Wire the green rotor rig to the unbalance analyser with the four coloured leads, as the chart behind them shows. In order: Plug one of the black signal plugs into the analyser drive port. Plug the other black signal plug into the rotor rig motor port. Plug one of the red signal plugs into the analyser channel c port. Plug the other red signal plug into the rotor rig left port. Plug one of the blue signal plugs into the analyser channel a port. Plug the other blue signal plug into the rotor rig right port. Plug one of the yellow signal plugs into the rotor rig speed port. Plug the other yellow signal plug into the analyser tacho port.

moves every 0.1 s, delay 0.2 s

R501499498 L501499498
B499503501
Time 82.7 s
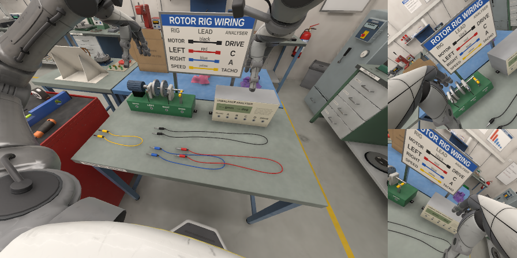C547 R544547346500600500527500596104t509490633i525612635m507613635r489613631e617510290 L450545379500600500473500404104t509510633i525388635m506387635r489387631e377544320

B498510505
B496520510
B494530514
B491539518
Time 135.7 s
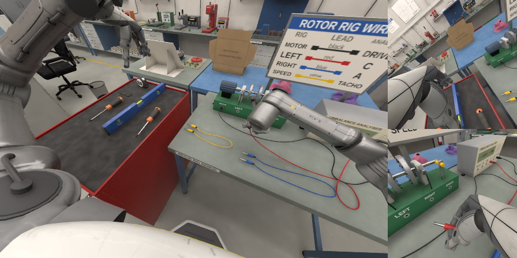C547 R569622366474581552596528504000t518539621i519562623m507549567r489546560e628578284 L450545379500600500473500404104t509510633i525388635m506387635r489387631e377544320

R481507533497522505500t501520492e453479536
R494512529498518504500t501520492e463491523
R504515523499514503500t501520491
R508515518500510503500t501520491
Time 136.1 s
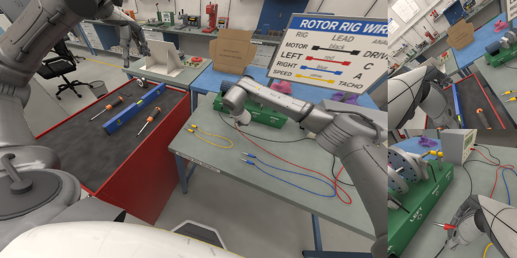C547 R559625382488582555588535468000t518539621i519562623m507549567r489546560e606569305 L450545379500600500473500404104t509510633i525388635m506387635r489387631e377544319

R507511511500506502500t501520491
R504505504t500520492
Rt500518493i504482490
Rt499512495i502487493
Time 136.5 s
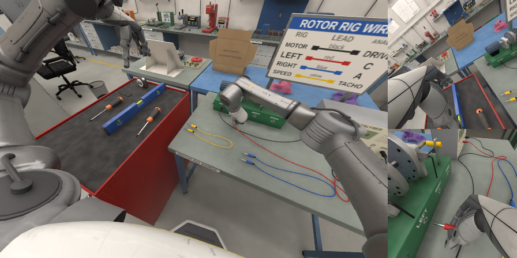C547 R561631390493583556581537455000t518539621i519562623m507549567r489546560e597571309 L450545379500600500473500404104t509510633i525388635m506387635r489387631e377544320

Rt499508498i502491496
Rt499508498
Rt499509497
R502499499t499509497
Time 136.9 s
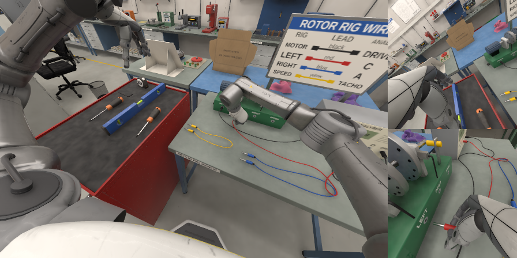C547 R561631390493583556582537456001t518538622i519562623m507549567r489546560e597571309 L450545379500600500473500404104t509510633i525388635m506387635r489387631e377544320

Rt499509497
Rt498509497
Rt498509497
Rt498509497
R501499499t498509497
R502499502500501500500t498509497
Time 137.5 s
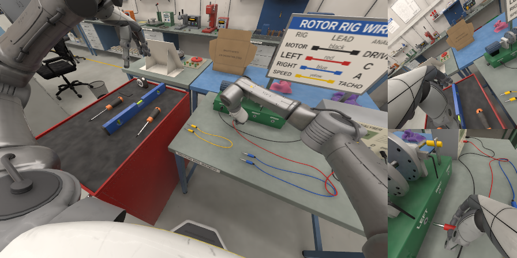C547 R562631390493583556582537456002t518538622i520562623m507549567r489546560e597571309 L450545379500600500473500404104t509510633i525388635m506387635r489387631e377544320

R503499504500502501500t498509497
R503500505499502501500t498509497
R504500505499502500500t498509497
R504499505t498509497
